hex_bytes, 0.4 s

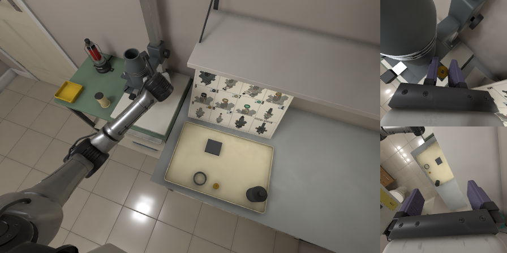R 144 107 308, -12 99 12, 61 -2 79, 94. L -141 592 481, -23 65 73, 95 0 30, 24. Base. Head 24 66. Camera 817, 0 91 41, 100 0 0

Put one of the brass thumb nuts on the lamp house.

8008008008008008000007F78138046048179A2FEC800800800800800
